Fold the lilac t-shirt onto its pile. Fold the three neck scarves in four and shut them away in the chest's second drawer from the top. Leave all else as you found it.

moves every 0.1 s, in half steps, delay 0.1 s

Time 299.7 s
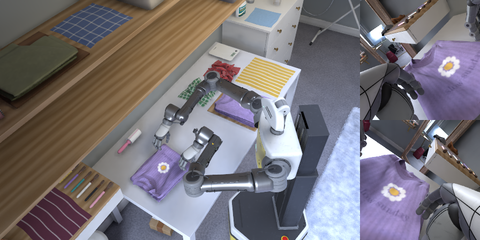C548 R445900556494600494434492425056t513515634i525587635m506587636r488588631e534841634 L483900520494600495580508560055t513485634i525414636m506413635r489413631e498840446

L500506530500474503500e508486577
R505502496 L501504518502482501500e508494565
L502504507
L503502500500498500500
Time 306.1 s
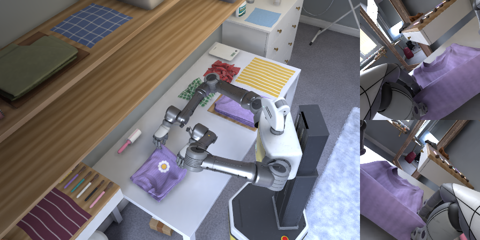C548 R442897551487598488431482430003t517539634i523559635m509558636r488553631e533844633 L476897519487598488568518571004t519450632i525429634m506430634r489430631e502811462

R496446479495500506500t506544477 L490444480492502507500t504468480e514468524
R496444479492500507500t506544477 L490446480492502507500t504468481e520460533
R496446482492502507500t506544477 L492446481492502507500t504468481e520464530
R495446484495502506500t506544477 L493444482492502507500t504468481e514478524
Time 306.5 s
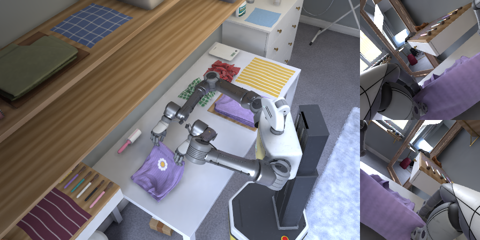C548 R440884547482597482432475431003t517539635i523559635m510558636r488553631e532841633 L473884515482597483568525569004t519450632i525429635m506430634r489430631e507796462

R496446482495502506500t506544477 L493444482492500507500t504468481
R498444480492502507500t506544477 L492444481492500507500t504468481e516478525
R498446480492502507500t506544477 L492444481492502507500t504468481e524468531
R499444479494502508500t506544477 L493444479494504508500t504468481e519476525
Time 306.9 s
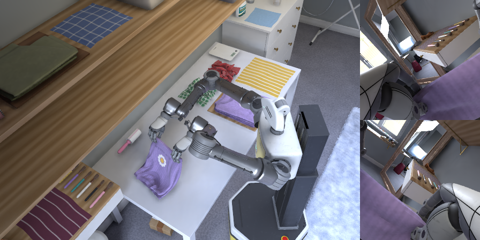C548 R438871544477595478432468434003t517539635i523559635m510558636r488553631e532838632 L470871511477595478568532566004t519449632i525429635m506429634r489430631e512785461

R500444477495504506500t506544477m496484492 L494446475495504506500t504468481e510488510
R498446476495504506500t506544477i497478489 L492448474495504506500t504468481
R500446474495504506500t506544477 L492448471495504506500t504468481m500509497r500501500
R501446476495506506500t506544477 L492448471495504506500t504468481
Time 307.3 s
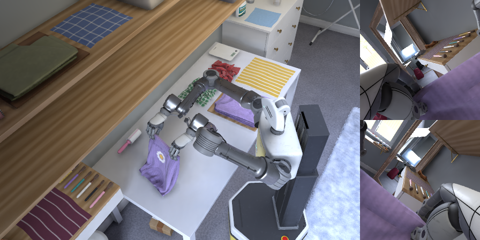C548 R436858540471592474432461438003t517539635i525559635m510559637r488554631e530835631 L468859506472592474568538563004t519449632i525428635m506429634r489430631e517775457

R501448476495506506500t506544477 L492446474495506506500t504468481
R501446476495506506500t506544477 L494446475494506505500t504468481
R503446477495504506500t506544477 L495446474494506505500t504468481
R510454480496508505500t506544477 L495454471495508506500t504468481i498522493e502498501
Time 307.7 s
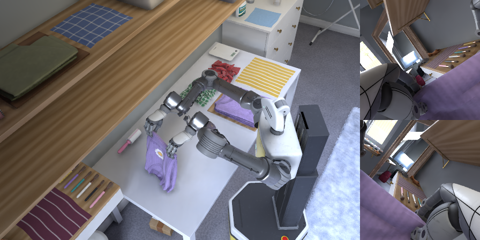C548 R435846536466590472431456443003t517539635i526559635m510559637r488554632e528833628 L465847501467590472569543558004t519449632i525428635m507429634r489430632e521769450

R518466483496516505500t506544477 L495464471498514506500t504468480i498522492e499500494
R524472486498520506500t506544477 L496470472498518503500t504468481
R525476487499520504500t506544477 L496474472498520503500t504468481r500502500
R525476487498520503500t506544477 L498474470498522506500t504468481
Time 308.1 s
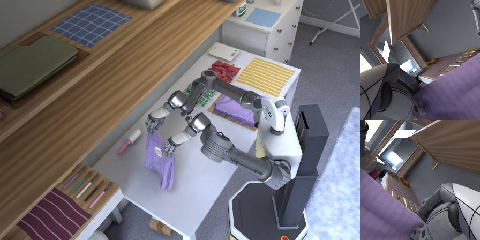C548 R438838534459588475426452453003t517539635i526559635m510559637r488554632e526832627 L463839495461588474574547548004t519448632i525428635m507429634r489430632e526764441

R525476487498520503500t506544477 L498476470498522506500t504468481
R528480486498522503500t506544477e498502499 L498480473499522502500t504468481
R533488490500522503500t506544477e498504499 L499486479500522500500t504468481e481524475
R535492491502520501500t506544477 L500490480502522501500t504468481e477532474
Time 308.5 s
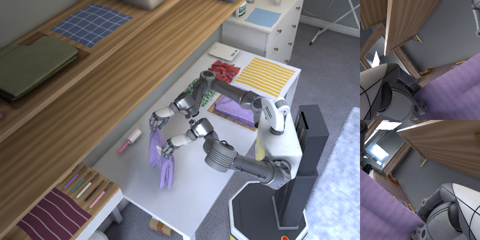C548 R443833532453586480421449467003t517539635i526559635m510559637r488554632e524831625 L462833490455587480580550535004t519448632i524428635m506429634r489431632e529762428

R535494491501520498500t506544477 L501494483502522501500t504468481e480530477
R535492491501522498500t506544477 L502494481500522500500t504468481i498523492
R535492491501522498500t506544477 L502494481500522500500t504468480m500510496
R535494491501522498500t506544477 L502492484502522501500t504468480
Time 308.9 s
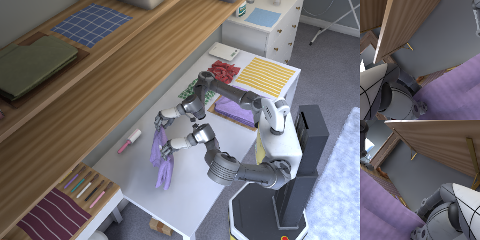C548 R450832532450586488417449480003t517539635i526559635m510559637r488554632e522830622 L461832487452587488584550521004t519448632i524428635m506429634r489431632e531765415

R536496490501522498500t506544477 L501494488502522501500t504468480
R536498493501522498500t506544477 L500496490500522500500t504468480
R536496493501522498500t506544477 L502496491500522500500t504468480
R532498492501518498500t506544477 L503496492500518500500t504468480
